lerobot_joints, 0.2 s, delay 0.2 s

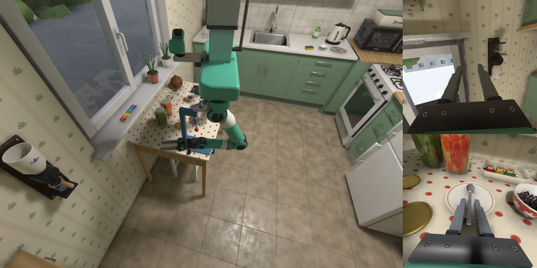R joints 88 8 53 -112 79 -117, 230 -452 29, 91 4 -41, 4 -100 0, 21. L joints 6 -38 136 5 -14 -5, 318 228 285, 99 8 -10, -8 100 0, 38. Torso joints 324. Base. Camera 24 903 1174, 5 -66 -75, -100 -7 0
{"right_j1.pos": 88.1, "right_j2.pos": 7.6, "right_j3.pos": 53.2, "right_j4.pos": -111.8, "right_j5.pos": 78.7, "right_j6.pos": -117.2, "right_grip.pos": 26, "left_j1.pos": 6.1, "left_j2.pos": -37.9, "left_j3.pos": 136.0, "left_j4.pos": 5.4, "left_j5.pos": -13.9, "left_j6.pos": -5.4, "left_grip.pos": 47, "t1.pos": 323.9, "forward.pos": 0.0, "left.pos": 0.0, "turn_left.pos": 0.0}

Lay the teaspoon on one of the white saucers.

{"right_j1.pos": 88.5, "right_j2.pos": 6.0, "right_j3.pos": 57.9, "right_j4.pos": -112.5, "right_j5.pos": 80.2, "right_j6.pos": -114.3, "right_grip.pos": 37, "left_j1.pos": 6.2, "left_j2.pos": -37.9, "left_j3.pos": 136.0, "left_j4.pos": 5.6, "left_j5.pos": -13.9, "left_j6.pos": -5.6, "left_grip.pos": 47, "t1.pos": 323.9, "forward.pos": 0.0, "left.pos": 0.0, "turn_left.pos": 0.0}
